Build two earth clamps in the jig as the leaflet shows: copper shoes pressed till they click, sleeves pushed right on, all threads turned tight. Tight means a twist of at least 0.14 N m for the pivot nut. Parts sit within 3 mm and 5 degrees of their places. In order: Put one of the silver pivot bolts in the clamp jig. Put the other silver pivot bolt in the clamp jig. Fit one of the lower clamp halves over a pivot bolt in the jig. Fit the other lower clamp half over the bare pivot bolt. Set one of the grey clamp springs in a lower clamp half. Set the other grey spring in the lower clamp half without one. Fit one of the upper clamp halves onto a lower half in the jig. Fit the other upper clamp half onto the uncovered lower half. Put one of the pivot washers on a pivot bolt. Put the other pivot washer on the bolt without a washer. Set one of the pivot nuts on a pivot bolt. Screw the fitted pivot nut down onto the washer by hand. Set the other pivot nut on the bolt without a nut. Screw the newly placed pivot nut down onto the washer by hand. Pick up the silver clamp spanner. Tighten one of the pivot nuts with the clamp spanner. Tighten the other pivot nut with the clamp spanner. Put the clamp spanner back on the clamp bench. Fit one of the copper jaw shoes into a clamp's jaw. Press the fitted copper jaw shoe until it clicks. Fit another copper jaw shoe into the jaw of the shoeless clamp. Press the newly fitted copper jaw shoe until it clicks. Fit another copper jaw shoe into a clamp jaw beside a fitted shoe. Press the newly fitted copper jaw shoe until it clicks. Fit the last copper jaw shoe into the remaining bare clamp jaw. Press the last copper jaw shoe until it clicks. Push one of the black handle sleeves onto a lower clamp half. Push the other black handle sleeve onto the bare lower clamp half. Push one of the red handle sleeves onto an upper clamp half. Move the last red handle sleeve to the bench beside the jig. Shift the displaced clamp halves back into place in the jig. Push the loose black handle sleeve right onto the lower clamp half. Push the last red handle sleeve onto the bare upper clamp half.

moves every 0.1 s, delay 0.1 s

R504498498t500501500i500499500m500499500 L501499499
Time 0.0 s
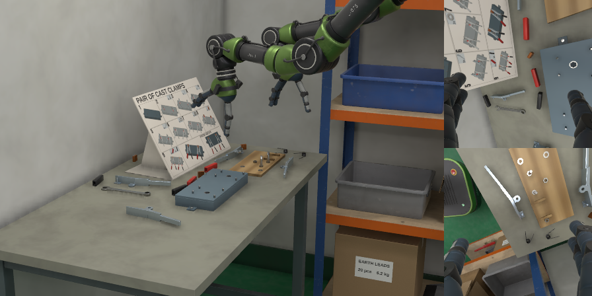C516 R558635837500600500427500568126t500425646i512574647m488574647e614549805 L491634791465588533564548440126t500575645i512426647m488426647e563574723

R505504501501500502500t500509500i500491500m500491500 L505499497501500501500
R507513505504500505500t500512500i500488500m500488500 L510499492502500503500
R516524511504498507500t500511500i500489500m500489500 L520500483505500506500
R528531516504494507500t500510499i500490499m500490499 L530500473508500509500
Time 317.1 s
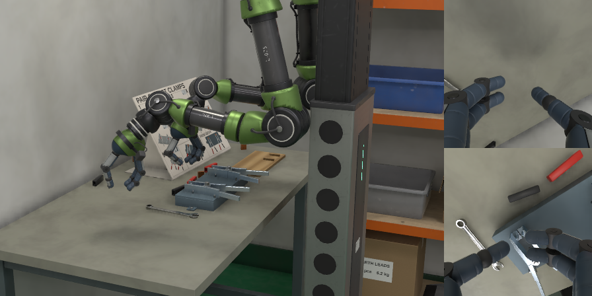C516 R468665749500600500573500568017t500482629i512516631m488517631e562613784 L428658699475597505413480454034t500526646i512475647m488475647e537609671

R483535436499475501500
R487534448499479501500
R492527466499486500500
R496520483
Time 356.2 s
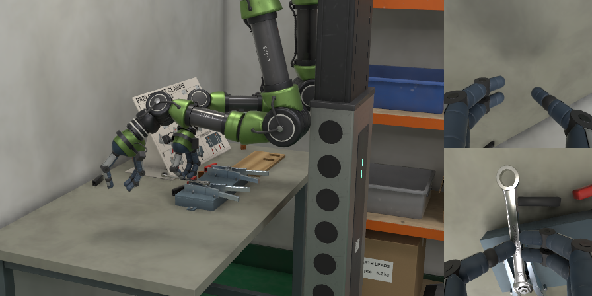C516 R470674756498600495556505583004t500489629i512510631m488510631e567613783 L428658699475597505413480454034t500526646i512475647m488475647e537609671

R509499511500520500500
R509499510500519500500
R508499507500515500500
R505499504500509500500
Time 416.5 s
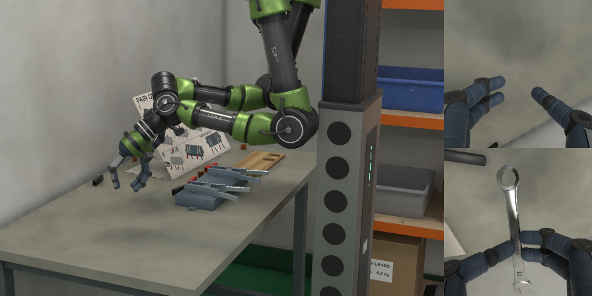C516 R436656765461592502461485409004t500489629i512510631m488510631e533610774 L427658699475597505413480454034t500526646i512475647m488475647e536609671

B541501500
B529500500
B516500500
hold
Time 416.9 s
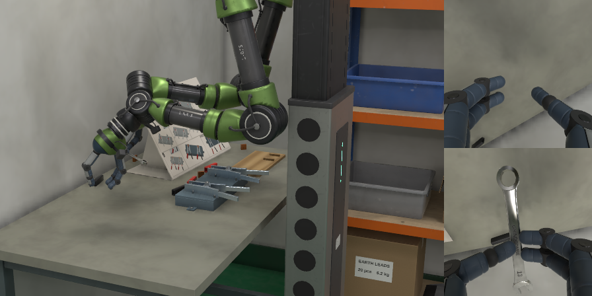C516 R423657771461592501461485409004t500489629i512510631m488510631e521610780 L414658705475597505413480455034t500526646i512475647m488475647e525609676

hold
hold
hold
hold
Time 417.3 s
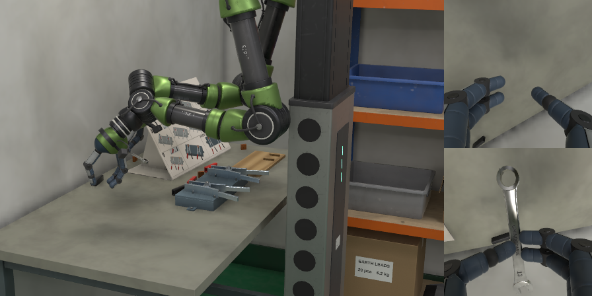C516 R424656770461592502461485409004t500489629i512510631m488510631e521610780 L416657704474597505413480454034t500526646i512475647m488475647e525609676

hold
hold
hold
hold
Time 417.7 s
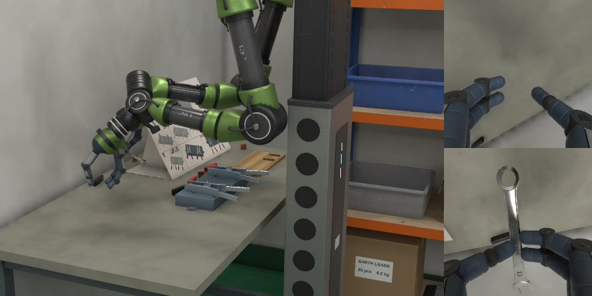C516 R423656770461592502461485409004t500489629i512510631m488510631e520610780 L415658705475597505413480455034t500526646i512475647m488475647e524609676

hold
hold
hold
R501499500500500498500
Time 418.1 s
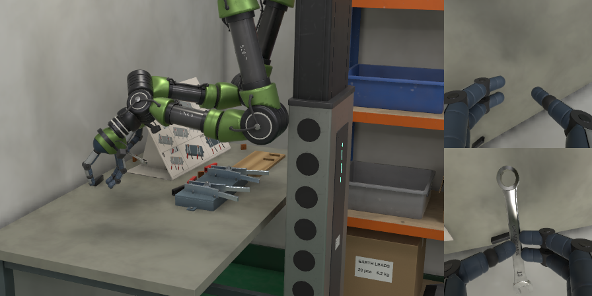C516 R424656770461592502461485409004t500489629i512510631m488510631e520610780 L415658705475597505413480454034t500526646i512475647m488475647e524609676

R501499500501500496500
R501503499501500491500
R501510499502499487500
R500522499502499484500
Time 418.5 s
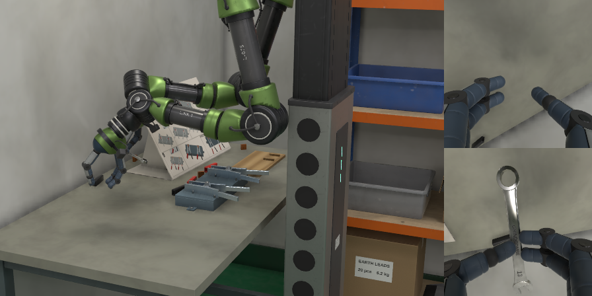C516 R424658770469595502460489409004t500489629i512510631m488510631e516609779 L415658705475597505413480454034t500526646i512475647m488475647e524609676

R500533499503499483500
R499542499503500483500
R500546499503500483500
R500547499502500484500
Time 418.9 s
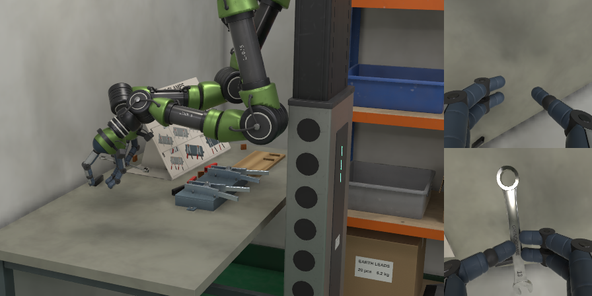C516 R423671770489599505459501409004t500489629i512510631m488510631e504604775 L415658705475597505413480454034t500526646i512475647m488475647e524609676

R501545499502500487500
R502536500501500491500
R503526500
R502514500500500498500
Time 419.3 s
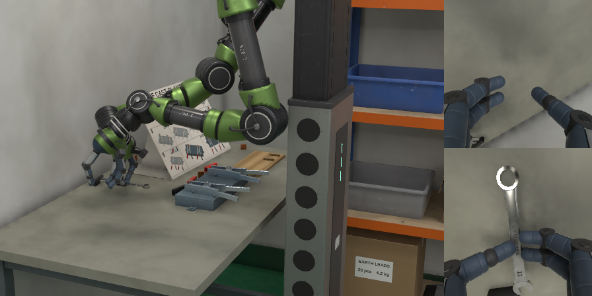C516 R424684770502600507460507409004t500489629i512510631m488510631e492596772 L415658705475597505413480454034t500526646i512475647m488475647e524609676

R502506500
hold
hold
hold
R502501501499500501500
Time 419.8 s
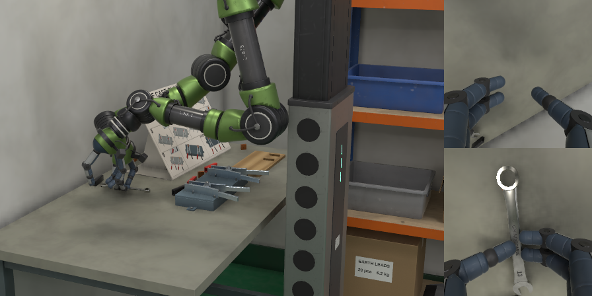C516 R424686769503600507460507409004t500489629i512510631m488510631e491595772 L415658705475597505413480454034t500526646i512475647m488475647e524609676

R502503501
R502505501498500502500
R502505501
R502504501
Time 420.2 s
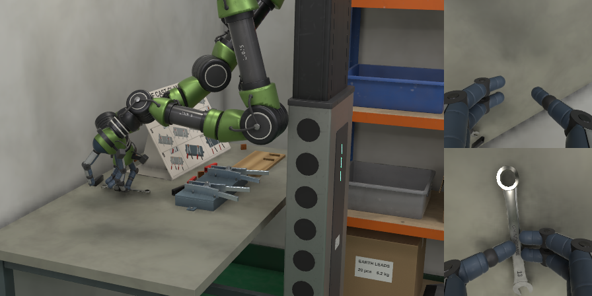C516 R424688770501600505460505409004t500489629i512510631m488510631e492596772 L415658705475597505413480454034t500526646i512475647m488475647e524609676

R501502500499501501500
hold
R501500500t500517486i500486490m500487492
Rt500506496i500495497m500495498
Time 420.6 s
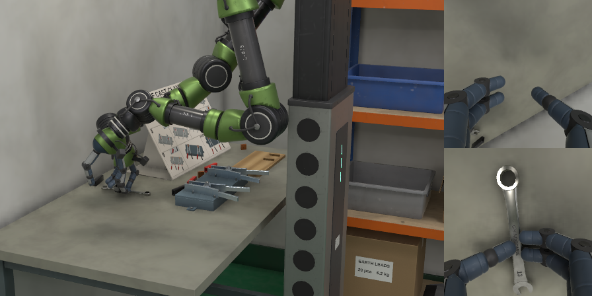C516 R424689769500600504459504409004t500489629i512510631m488510631e492596772 L415658705475597505413480454034t500526646i512475647m488475647e524609676

Rt500499500i500501500m500501500
Rt500498500i500502500m500502500
Rt500496500i500504500m500504500
Rt500493500i500508500m500508500
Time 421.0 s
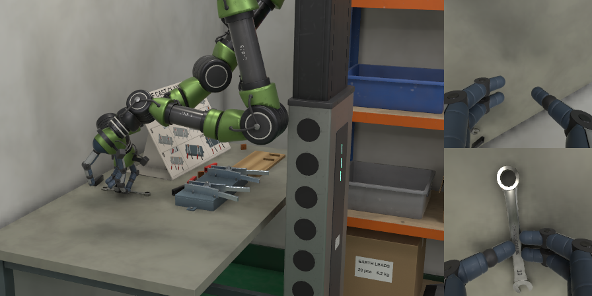C516 R424689770500600504459504409007t500487629i512511631m488512631e492596772 L415658705475597505413480454034t500526646i512475647m488475647e524609676

hold
Rt500496501
hold
hold
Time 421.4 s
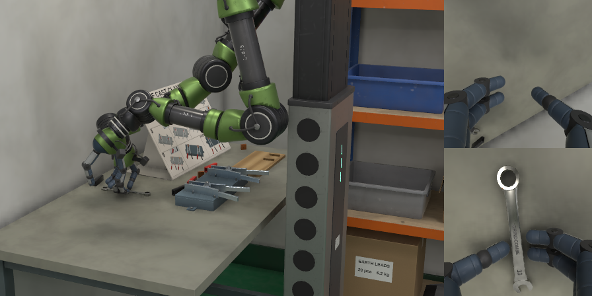C516 R424689770500600504459504409020t500481630i512518631m488518631e492596772 L415658705475597505413480454034t500526646i512475647m488475647e524609676

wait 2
R501488501
R500477501
R500470502498499500500
R500471503497499499500t500501499i500499499m500499499
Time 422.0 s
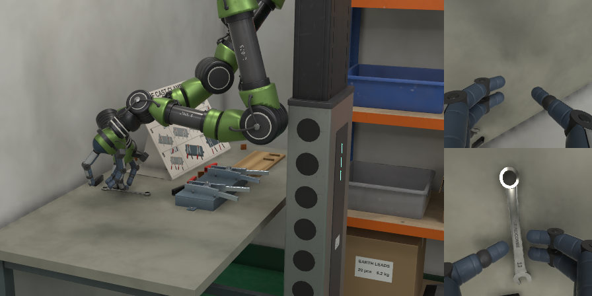C516 R424682770500600503460503409020t500481630i512518631m488518631e495598773 L415658705475597505413480454034t500526646i512475647m488475647e524609676

R500484503t500501500i500499500
R500499502m500499500
R500506500499500500500
R500504500
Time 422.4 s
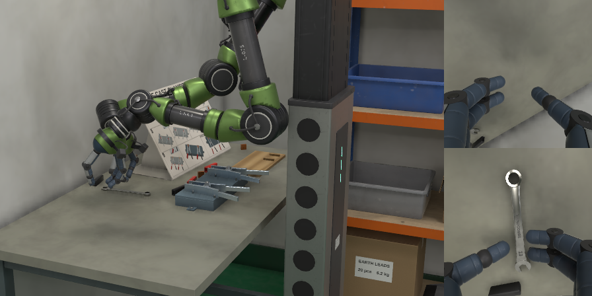C516 R424680770501600502460502408018t500482630i512517631m488517631e496599774 L415658705475597505413480454034t500526646i512475647m488475647e524609676

hold
hold
hold
R502504500
R503509500500501501500
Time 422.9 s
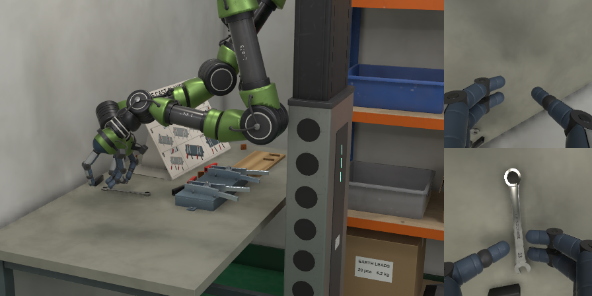C516 R424681770501600501460501408018t500482630i512517631m488517631e496599775 L415658705475597505413480454034t500526646i512475647m488475647e524609676

R503514499
R503517499
R502517499
R502515500
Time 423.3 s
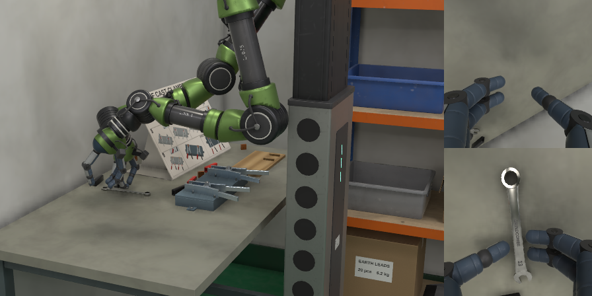C516 R424686770500600501459501409018t500482630i512517631m488517631e494598774 L415658705475597505413480454034t500526646i512475647m488475647e524609676

R501511500
R501508501
hold
hold
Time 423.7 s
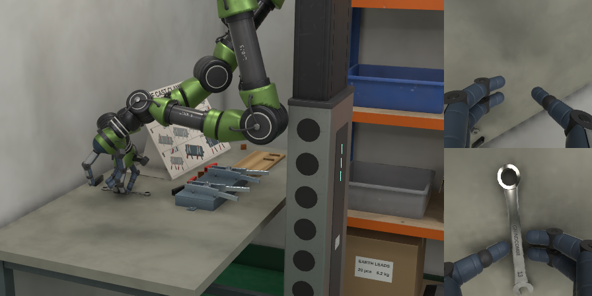C516 R424690770500600501459501409018t500482629i512517631m488517631e492596773 L415658705475597505413480454034t500526646i512475647m488475647e524609676

hold
Rt500505500i500495500m500495500
hold
Ri500495500m500495500
Rt500504501i500495500m500495500
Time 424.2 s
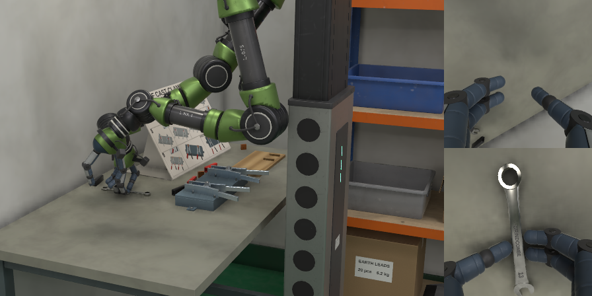C516 R424690770500600501459501409010t500486629i512513631m488513631e492596773 L415658705475597505413480455034t500526646i512475647m488475647e524609676

Rt500499501i500495500m500497500
Rt500503498i500497498m500497498
R502501500t500505498i500497498m500496498
Rt500505498m500497498
hold
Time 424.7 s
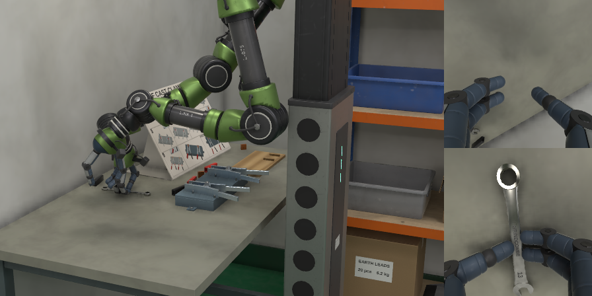C516 R424690770500600501459501409006t500488629i512511631m488511631e492596773 L415658705475597505413480454034t500526646i512475647m488475647e524609676

R502500500
R502499500
hold
R501498500
hold
R501497500
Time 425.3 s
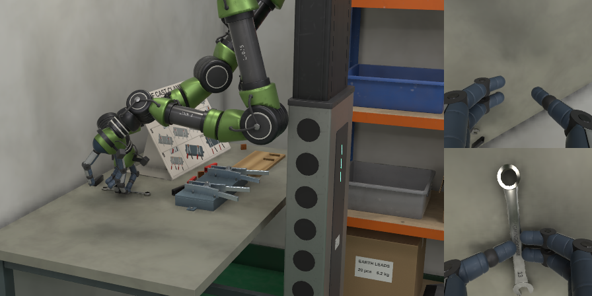C516 R424689770500600501459501409004t500489628i512511631m488511630e492597773 L415658705475597505413480454034t500526646i512475647m488475647e524609676

Rt500503498i500496498m500496498
R501497501t500504498
hold
R501497501t500505497i500495498m500495498
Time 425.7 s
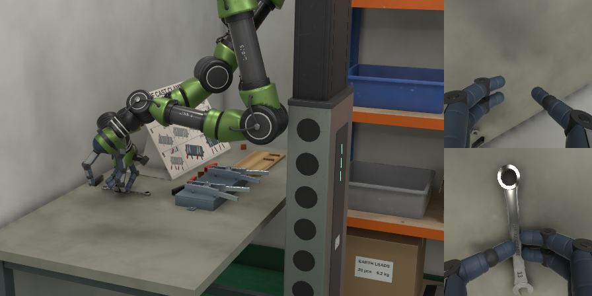C516 R424689770500600501459501409004t500489629i512510631m488511630e493597774 L415658705475597505413480454034t500526646i512475647m488475647e524609676

R501497500
R501496500t500506496i500494497m500494497
R501494500
R502492500t500507496
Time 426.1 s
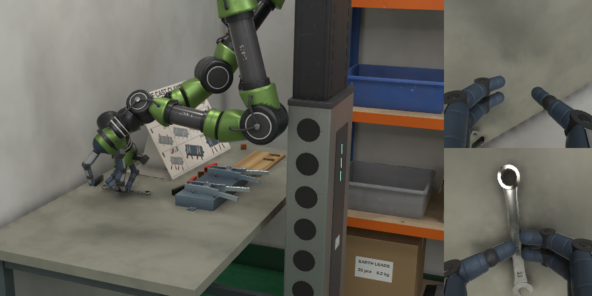C516 R424688770500600501459501409004t500489629i512510631m488510631e493597774 L415658705475597505413480454034t500526646i512475647m488475647e524609676

R502489500
R501487500t500508495i500493496m500493496
R501487501
R501490501t500509494i500492495m500492495
